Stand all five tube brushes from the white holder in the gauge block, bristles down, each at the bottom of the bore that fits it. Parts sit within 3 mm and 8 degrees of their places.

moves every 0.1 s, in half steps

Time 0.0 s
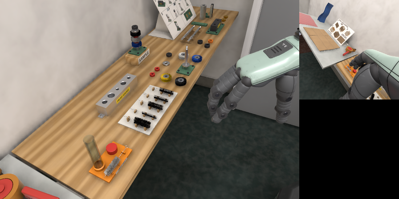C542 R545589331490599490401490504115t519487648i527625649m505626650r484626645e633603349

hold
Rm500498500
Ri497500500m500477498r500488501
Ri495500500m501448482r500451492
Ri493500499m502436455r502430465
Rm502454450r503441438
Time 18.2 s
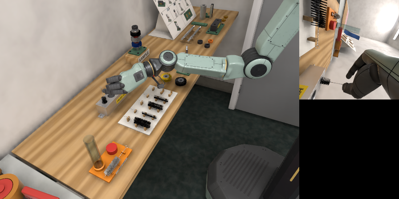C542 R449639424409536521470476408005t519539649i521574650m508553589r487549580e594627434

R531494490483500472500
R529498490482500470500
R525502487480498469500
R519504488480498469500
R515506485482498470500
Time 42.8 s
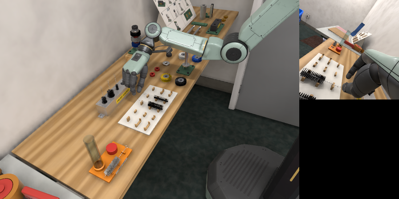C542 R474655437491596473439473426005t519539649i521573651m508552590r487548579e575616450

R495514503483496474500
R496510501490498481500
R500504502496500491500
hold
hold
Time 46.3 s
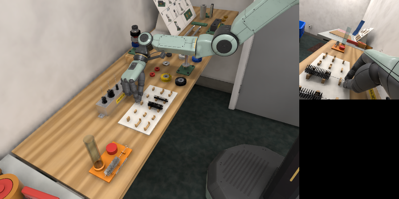C542 R474665436504593463437474427000t519547649i522563651m507552589r487548579e567610453

Rt501511496i501490496m501500496r500500496
Rt501512496m501500496
Ri501493497m500500496r500500496
Ri501494498m500500496r500500497
R500492500m500500496r500500497
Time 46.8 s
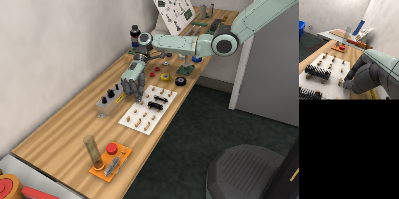C542 R474665436504593463437474427000t519546649i523561650m508552583r487548573e567610453

R500476500m500500496r500501497
R502460500503500505500
R502446500509500514500t502513496m500500496r500501497
R502440498512502519500
R502436502514502521500m500501497r500501498
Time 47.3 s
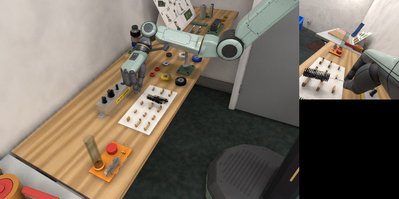C542 R474651436493595470439472426000t519546649i523561650m508552577r487550569e572614450

R499434506517502526500
R494436511519504528500m500502499r500502498
R493444515519504528500
R492452519519502528500
R490458520520502529500
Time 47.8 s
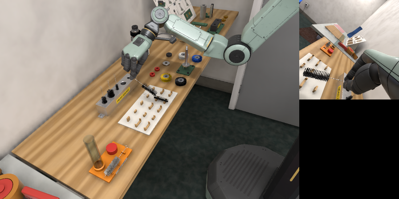C542 R472637440469594486444471423000t519546649i523561650m508554576r487552567e579619448

R487464524520504529500
R487470524519504528500
R487472524519502528500
R487474524520502531500
R487480524520504531500
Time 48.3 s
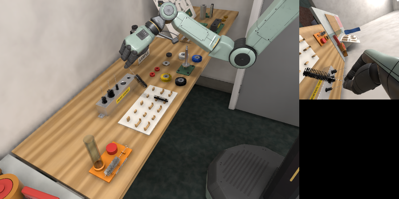C542 R467627448442581507450471418000t519546649i523561650m508554576r487552567e584622446

R487484524520504529500
R487486522520504529500
R488488520518504530500
R488494518518502530500
R486498516520502529500
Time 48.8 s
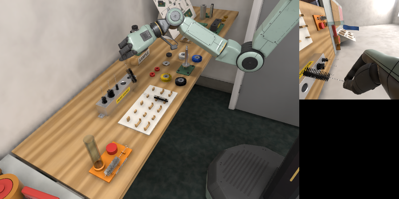C542 R462623455423559522455474414000t519546649i523561650m508554576r487552567e592625444

R489502512520504529500t503513496i501495498
R490504508520504531500
R492510507520504531500
R495512503518504530500
R498514502517502526500
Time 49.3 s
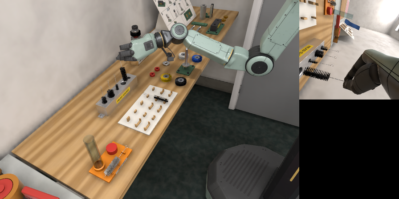C542 R459624457411531534459479411000t520546649i523561650m508554576r487552567e600628440

R500512502514502519500
R500508500508502512500
R500504500
hold
hold
R498502498
